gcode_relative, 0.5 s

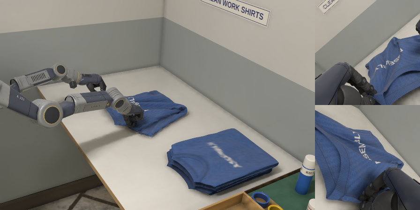R 734 -64 817, 12 5 -99, 90 43 13, 0, tips 15 38 125, 24 49 125, 7 51 126, -10 40 63, -21 40 57. L 693 151 874, 45 -6 -89, -88 12 -45, 0, tips 14 -39 125, 25 -48 125, 6 -50 126, -10 -43 56, -22 -42 51. Base. Camera 15 -1300 1692, 50 73 -47, 84 -54 7

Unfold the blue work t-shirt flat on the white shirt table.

T1 G91 G1 X-2.0 Y-0.4 Z10.6 A1.6 B-3.2 C-1.3 S0.0
T1 M100 (ring) 0.1 0.2 -4.1
T1 M100 (little) -0.1 1.3 -2.1
T2 G91 G1 X0.3 Y0.0 Z-0.3
